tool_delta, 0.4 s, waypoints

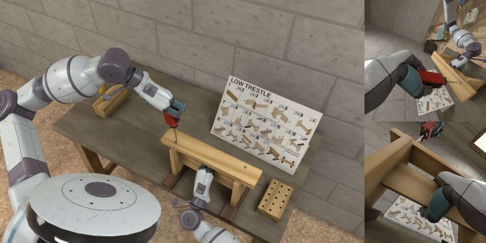R 80 1122 715, 46 20 86, 10 -98 17, 23, tips 22 30 149, 31 81 151, 6 65 151. L -71 806 733, 37 85 37, -77 6 64, 35, tips 25 -28 153, 29 -84 155, 6 -82 154. Base. Camera 1222, -3 77 64, 100 4 0

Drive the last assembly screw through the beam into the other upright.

R500500499501500500485t502540487i500486497m500491497 L501501498500500500485t503471491i500519495m501508497 B500500500
